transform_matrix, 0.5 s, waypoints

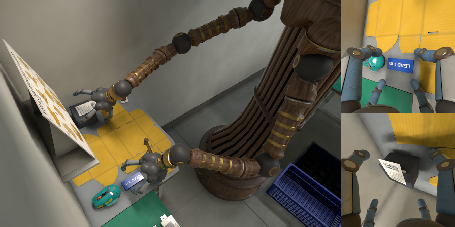R 1002 -4 907, 65 -30 -70, 42 91 0, 190, tips 0 -105 179, 105 0 179, 0 105 179, -105 0 179. L 778 390 862, 59 -17 -79, -27 -96 0, 116, tips 0 68 179, 68 0 179, 0 -67 179, -68 0 179. Base. Camera 751 856 1808, -14 -65 -75, -99 14 6
right matrix: -0.637 0.416 0.649 1.002 0.293 0.909 -0.296 -0.004 -0.714 0.001 -0.701 0.907; gripper: 0.190; thumb: 0.000 -0.105 0.179; index: 0.105 0.000 0.179; middle: 0.000 0.105 0.179; ring: -0.105 0.000 0.179
left matrix: 0.762 -0.270 0.589 0.778 -0.212 -0.963 -0.167 0.390 0.612 0.002 -0.791 0.862; gripper: 0.116; thumb: 0.000 0.068 0.179; index: 0.068 0.000 0.179; middle: 0.000 -0.067 0.179; ring: -0.068 0.000 0.179
base: 0.000 0.000 0.000

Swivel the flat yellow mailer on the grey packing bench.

right matrix: -0.637 0.416 0.649 1.013 0.297 0.909 -0.292 -0.005 -0.711 0.007 -0.703 0.888; thumb: 0.000 -0.104 0.179; index: 0.106 0.000 0.179; ring: -0.105 0.000 0.178
left matrix: 0.761 -0.273 0.589 0.777 -0.214 -0.962 -0.169 0.390 0.613 0.003 -0.790 0.856; index: 0.067 0.000 0.179; middle: 0.000 -0.068 0.179; ring: -0.068 -0.001 0.179
